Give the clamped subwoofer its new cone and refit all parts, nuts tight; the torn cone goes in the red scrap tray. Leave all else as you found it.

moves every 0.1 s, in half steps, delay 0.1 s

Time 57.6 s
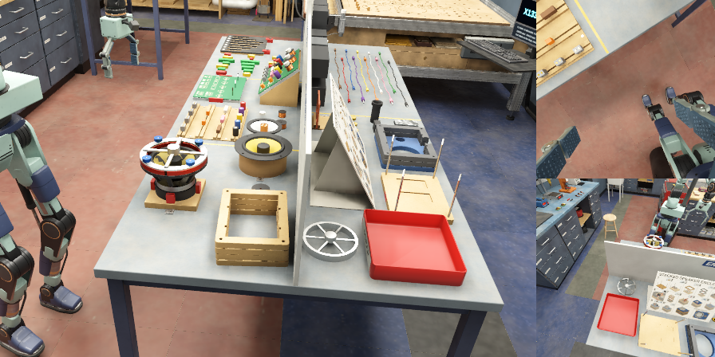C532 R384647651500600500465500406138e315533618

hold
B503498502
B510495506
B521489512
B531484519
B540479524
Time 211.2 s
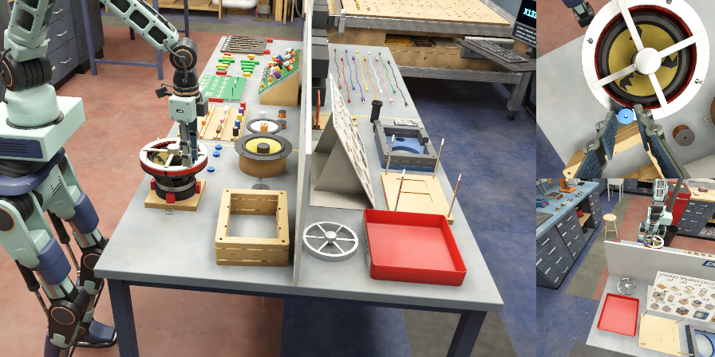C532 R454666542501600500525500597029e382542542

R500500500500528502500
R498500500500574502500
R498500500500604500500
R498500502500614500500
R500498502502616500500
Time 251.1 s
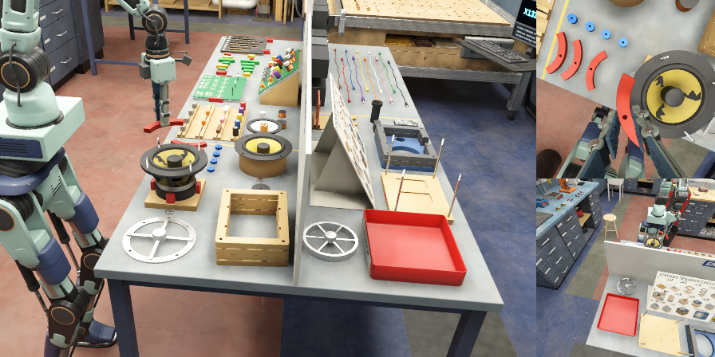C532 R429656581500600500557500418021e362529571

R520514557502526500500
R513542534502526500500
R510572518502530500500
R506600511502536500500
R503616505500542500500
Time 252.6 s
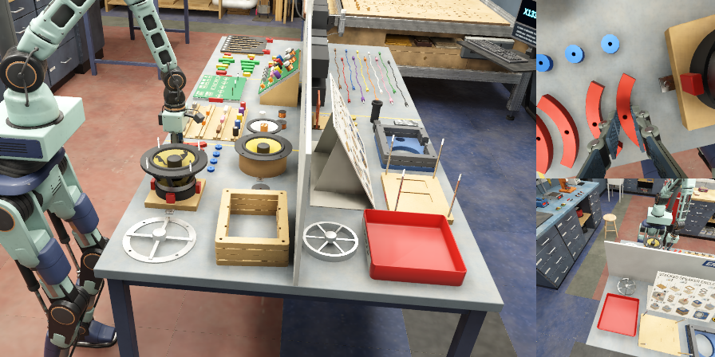C532 R435702599500600500492500400021e400551586

R500500500500500500515
hold
hold
hold
R500498500
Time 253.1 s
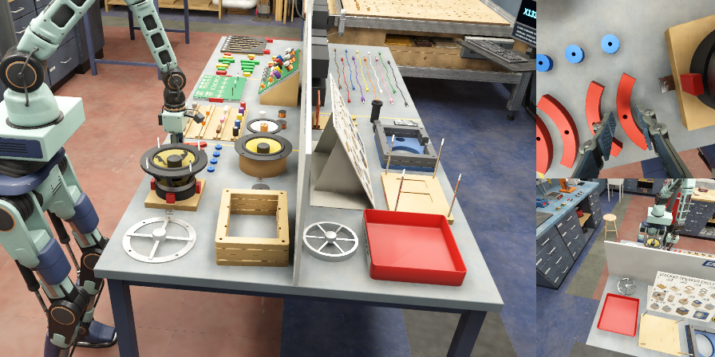C532 R435702599500600500492500400036e400551586

R500482500
R500460500500504500500
R498428498500516500500
R498402498500528500500
R497382497500536500500
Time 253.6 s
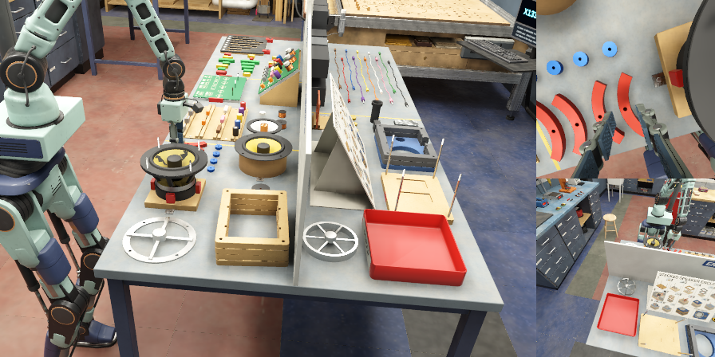C532 R435690598500600500484500401036e394545584

R498372492500538502500
R501382485500534502500
R501402477500530502500
R504440462500526500500
R508472441500524500500
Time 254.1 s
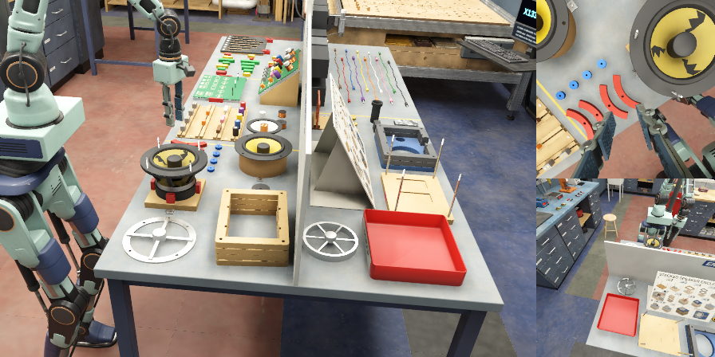C532 R435660595501600501455501411036e371532579

R509492410498528502500
R513498387498534502500
R512502385500534500500
R512504393500532500500
R509504418500524500500
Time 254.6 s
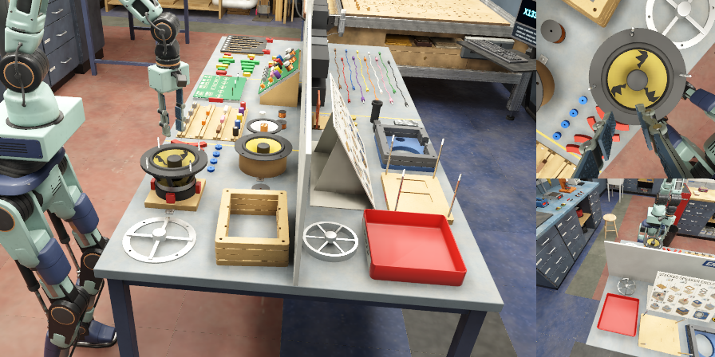C532 R438658568500600501431501427036e369531573

R505506448498516500500
R503504475
hold
hold
hold
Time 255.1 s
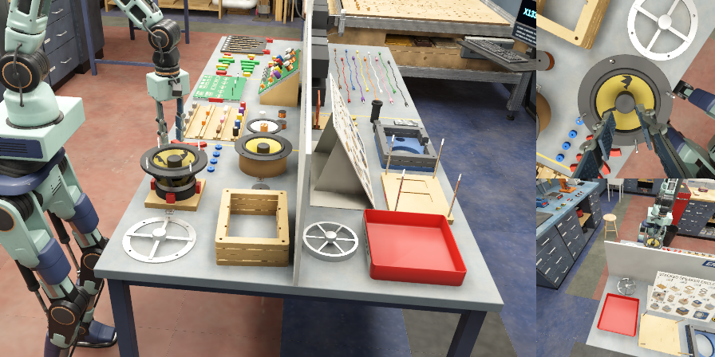C532 R439659558500600500424500435036e372532570

R502518500500500500517
R502540500
R504554499
R504558499
R502552500
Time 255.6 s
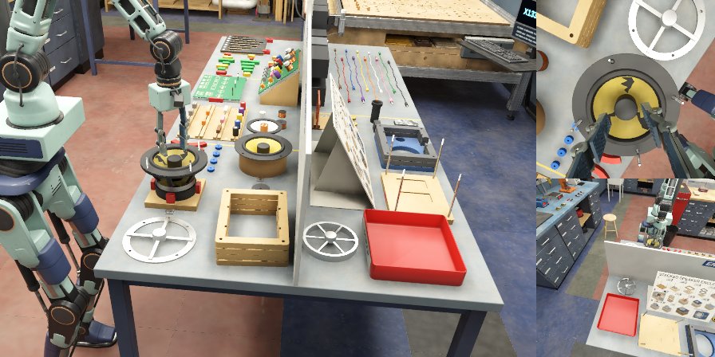C532 R439668558499600500424500435053e377534570

R500540500
R498520500
R500506500
hold
hold
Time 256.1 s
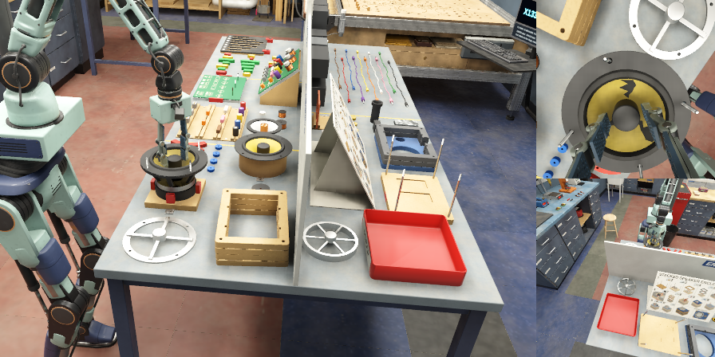C532 R440675558500600500424500435053e383537570

R500500500500500500482
hold
hold
hold
hold
hold
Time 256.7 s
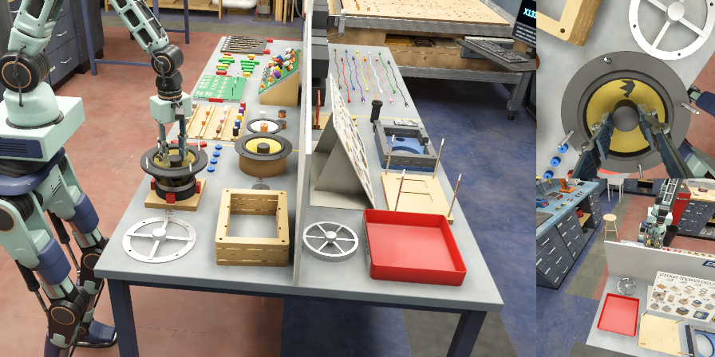C532 R440675558500600500424500435040e383537570

R500490500500500500493
R500474500500500500504
R500456500
R498442500
R498434500
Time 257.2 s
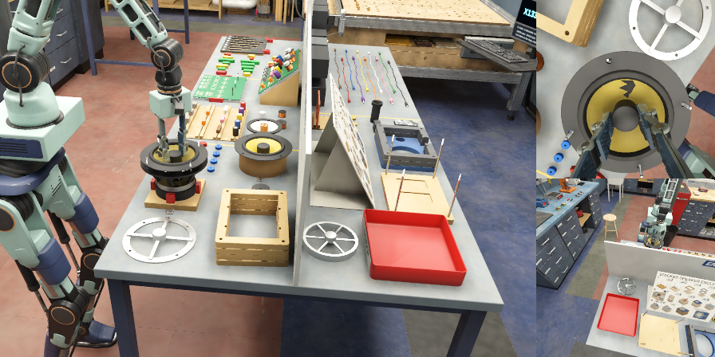C532 R440670558500600500424500435040e380535570

R498432500
R500430500
R500424500
R500428500
R498444500
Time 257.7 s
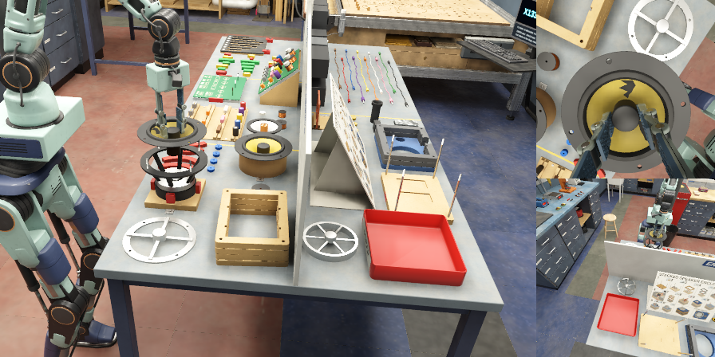C532 R439653558500600500424500435040e367531570

R500468500
R500486500
hold
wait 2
B500499500
B500497500
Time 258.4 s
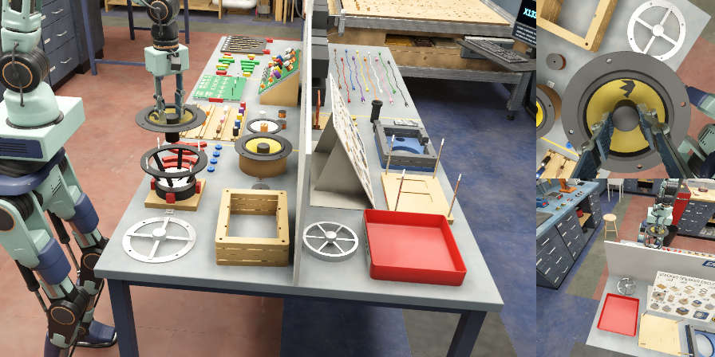C532 R439642558500600500424500435040e362530570

B500495500
B500493500
B500491500
B500489500
B499487500
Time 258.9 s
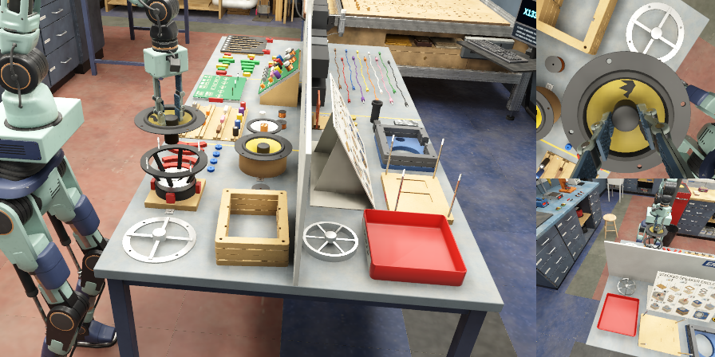C532 R439642555500600500424500435040e362530567

B499485500
B500483500
B500481500
R502500500 B499479500
B499478499
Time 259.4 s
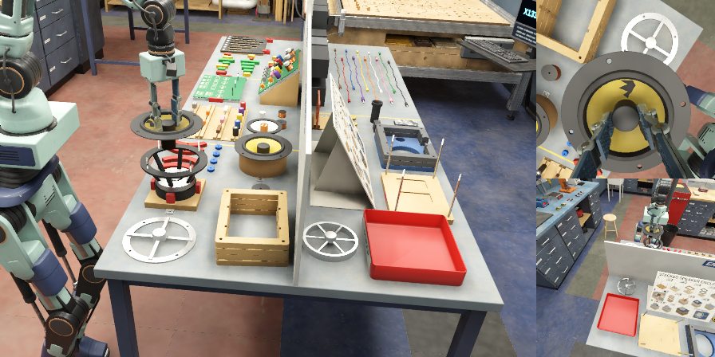C532 R438642546500600500424500435040e361530558

B499476499
B500474500
B500472500
B499471500
B499470500
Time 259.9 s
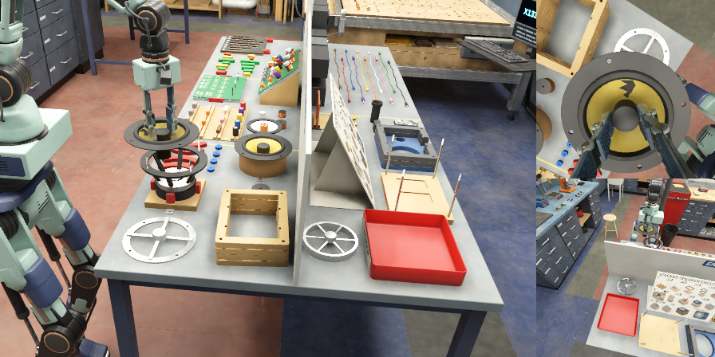C532 R437642534500600500424500435040e360530545

B499468500
B499467499
B499466499
B499465500
B499464500
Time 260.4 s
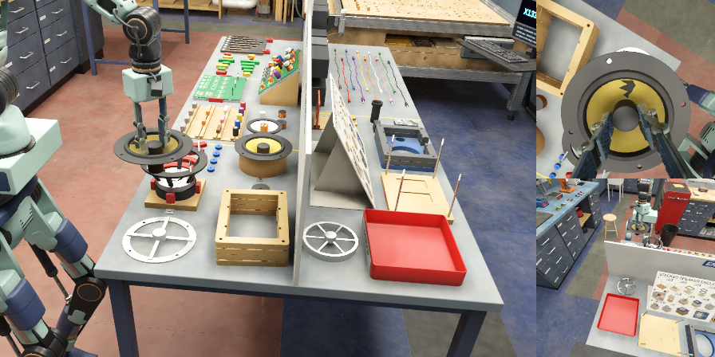C532 R435642515500600500424500435040e358530527

B499463500
B499462500
B499462500
B499462499
B499460499
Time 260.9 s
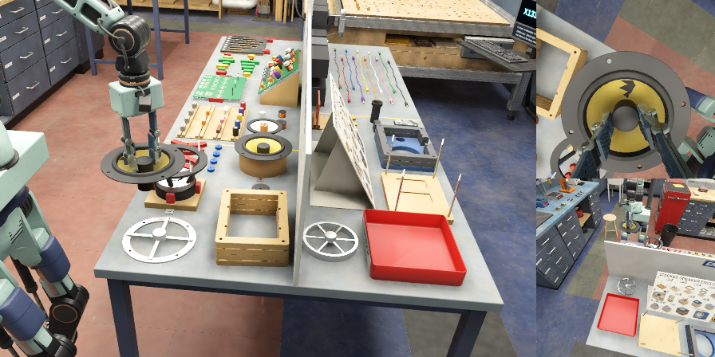C532 R433642495500600500424500435040e356530507

B499460500
B499460500
B499460500
B499460499
B499460499
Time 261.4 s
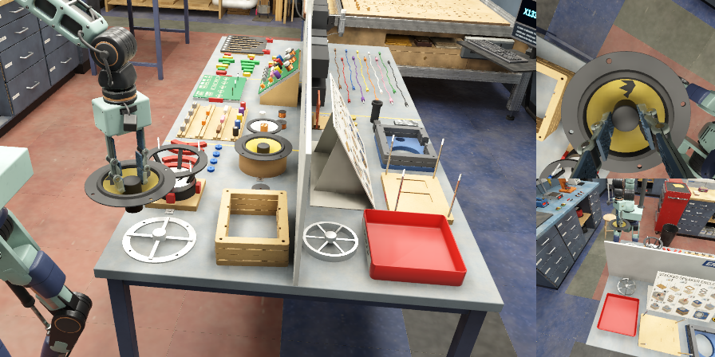C532 R431642473500600500424500435040e354530485

B499460500
B499460500
B499460500
B499461499
B499462499
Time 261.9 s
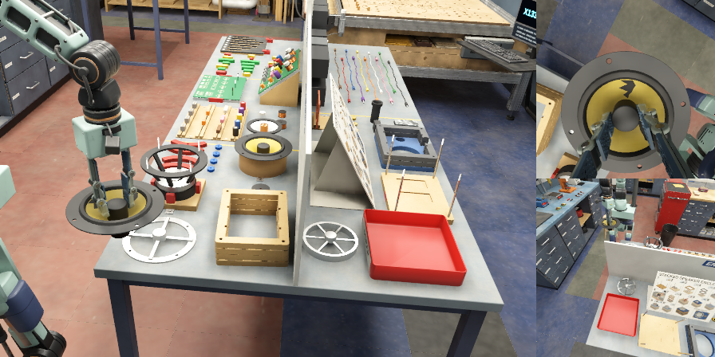C532 R429642451500600500424500435040e352530463

B499462500
B499463500
B499464500
B499465500
B499466500
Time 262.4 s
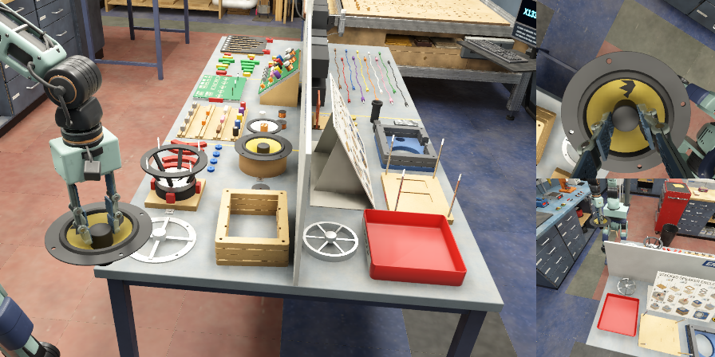C532 R427642432500600500424500436040e350530442

B499467499
B500468499
B500469500
B499471500
B499472500
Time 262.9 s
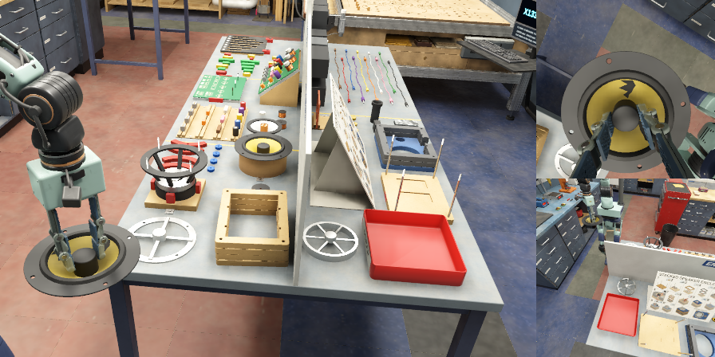C532 R425642414500600500423500436040e348530424

B499474500
B499476500
B499478499
B500479500
B500481500
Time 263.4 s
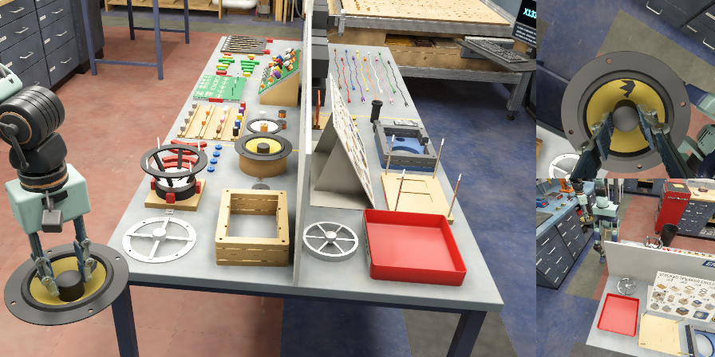C532 R423642398500600500423500436040e346530411

B500483500
B499485500
B499487500
B500489500
B500491500
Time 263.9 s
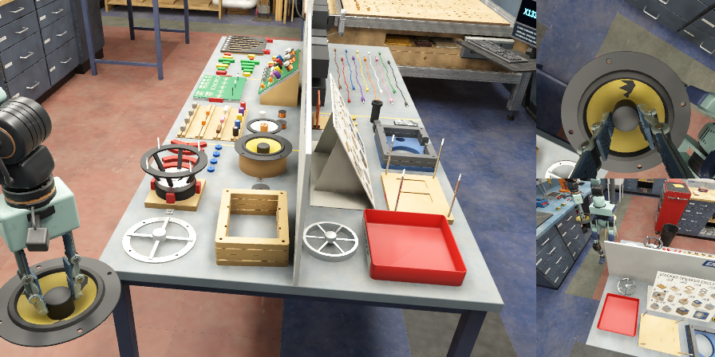C532 R422642389500600500423500436040e345530402

B500493500
B500494500
hold
hold
hold
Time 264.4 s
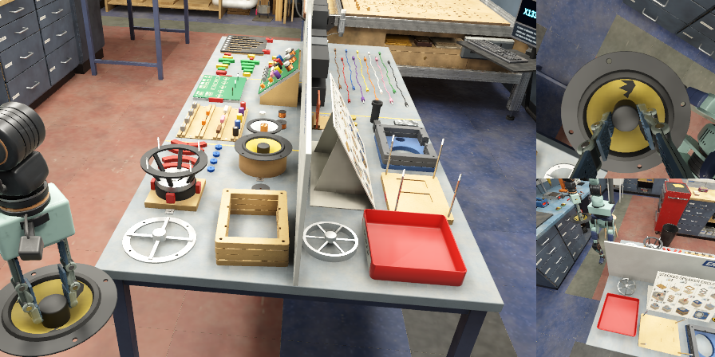C532 R422642385500600500423500436040e345530398

hold
B504500500
B509499500
B516499500
B522500500
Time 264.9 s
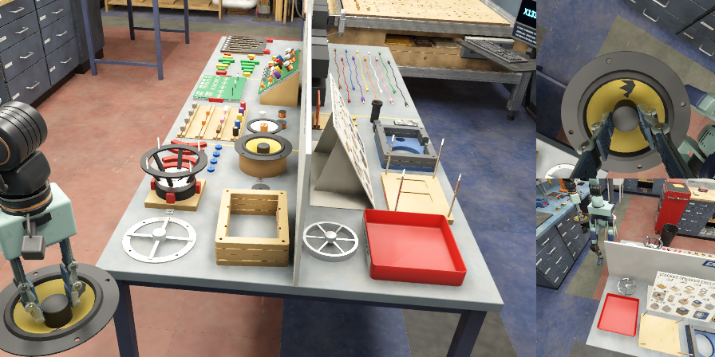C532 R423642386500600500423500436040e347530398

B528500500
B534500500
B540500500
B545500500
B549500500
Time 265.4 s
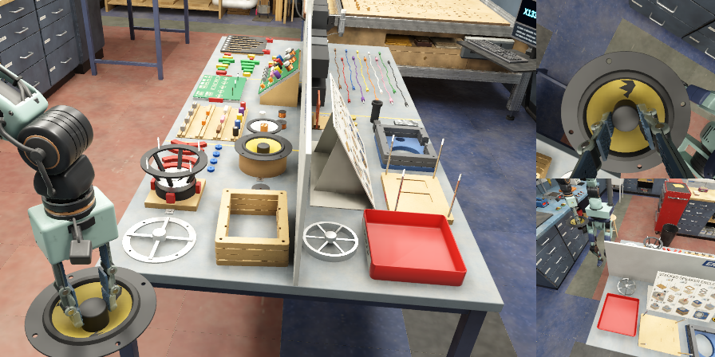C532 R440642384500600500423500436040e363530396

B554500500
B558499500
B562499500
B564500499
B567500499
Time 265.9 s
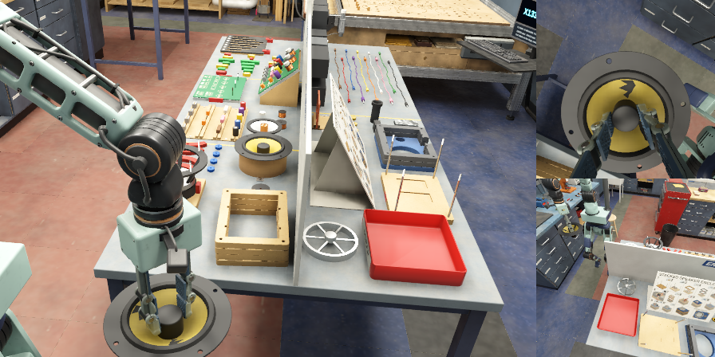C532 R470643381500600500423500436040e393530394

B569500500
B571499500
B572499500
B573500500
B572500500
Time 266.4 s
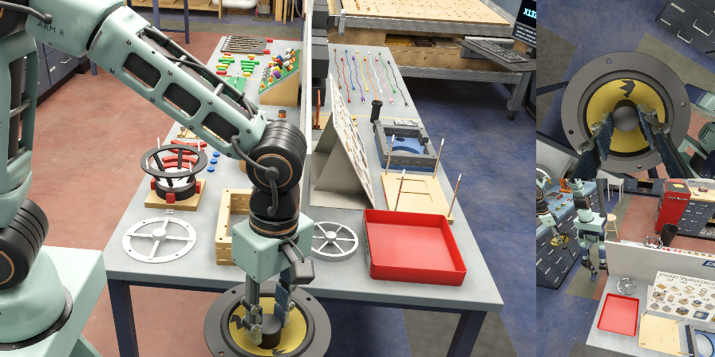C532 R508642378500600500423500436040e431530390

B572500500
B571499500
B569499500
B567500500
B565500500
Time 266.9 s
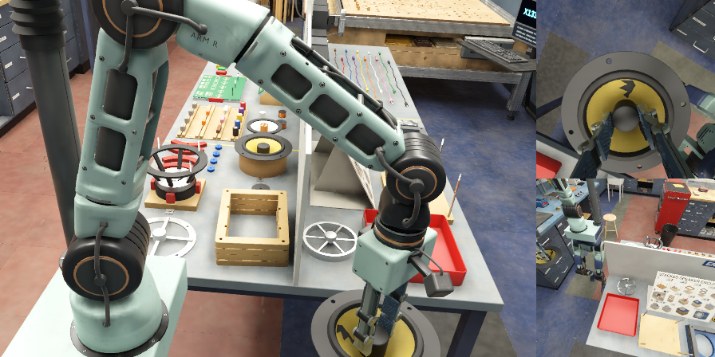C532 R547643374500600500423500436040e470530387

B561500499
B558500499
B553500500
B549499500
B544499500
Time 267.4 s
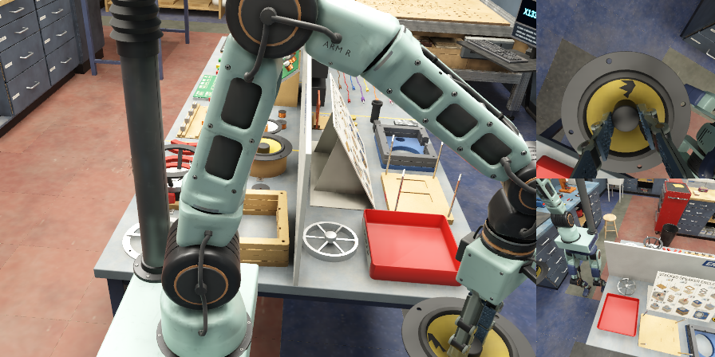C532 R580642372500600500423500436040e503530384

B539500500
B534500500
B528500500
B521500500
B515500500
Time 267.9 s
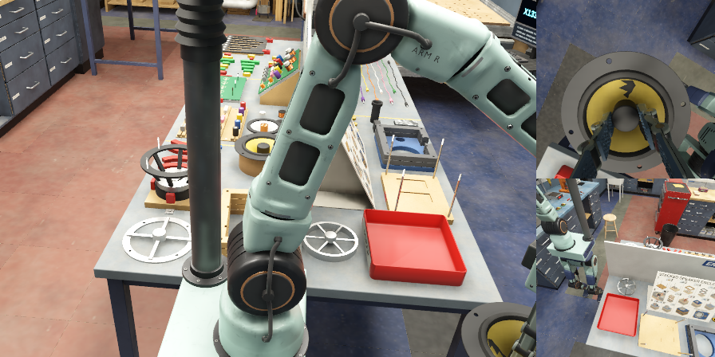C532 R601643370499600500423500436040e524530382

B509500500
hold
hold
R498498502
R499494515500496500500
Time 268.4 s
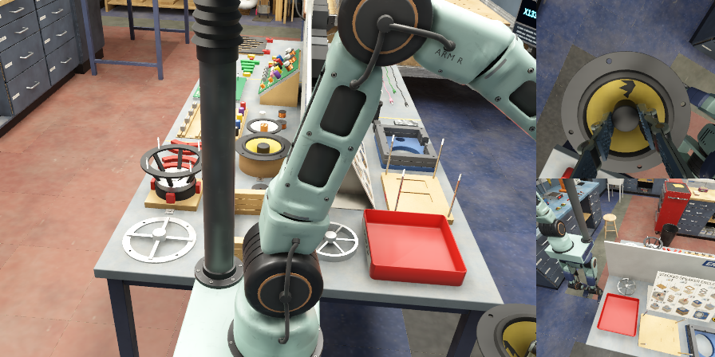C532 R605642369500600500423500436040e528530382

R499488531500492500500
R497488560500488498500
R497492587500484500500
R498496609500480500500
R497500622500476500500
